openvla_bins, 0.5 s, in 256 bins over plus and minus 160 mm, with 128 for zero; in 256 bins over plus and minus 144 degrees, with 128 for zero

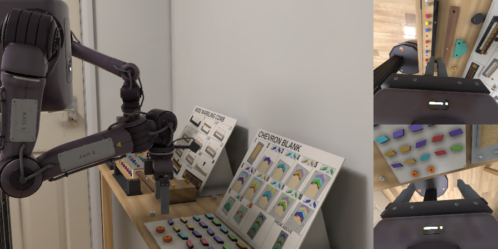R -64 201 1237, 1 99 17, 17 16 -97, 110. L -206 87 1807, 2 99 16, 94 -7 32, 8. Base. Camera 531, -1 -99 -17

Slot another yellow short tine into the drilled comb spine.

128 128 128 128 128 128 255 96 135 153 128 128 128 0 128 128 128
